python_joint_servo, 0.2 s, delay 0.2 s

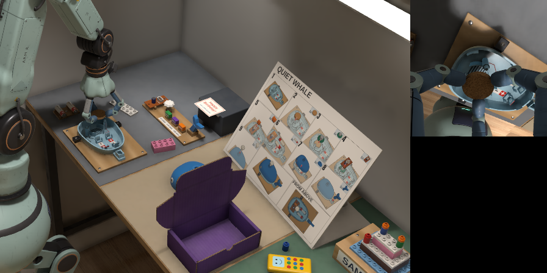R joints -22 3 135 -8 31 117, 276 117 61, 1 0 -100, 2 -100 0, 35, tips 0 -26 132, 22 13 132, -22 13 132. Torso joints 166. Base. Camera -413 -1255 1204, 49 62 -62, 81 -58 6
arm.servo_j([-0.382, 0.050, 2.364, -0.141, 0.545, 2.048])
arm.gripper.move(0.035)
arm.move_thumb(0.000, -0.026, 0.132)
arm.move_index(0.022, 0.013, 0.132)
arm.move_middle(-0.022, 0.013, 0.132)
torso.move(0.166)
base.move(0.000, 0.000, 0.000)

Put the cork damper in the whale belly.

arm.servo_j([-0.385, 0.061, 2.397, -0.151, 0.509, 2.067])
arm.gripper.move(0.020)
arm.move_thumb(0.000, -0.023, 0.130)
arm.move_index(0.017, 0.010, 0.130)
arm.move_middle(-0.017, 0.010, 0.129)
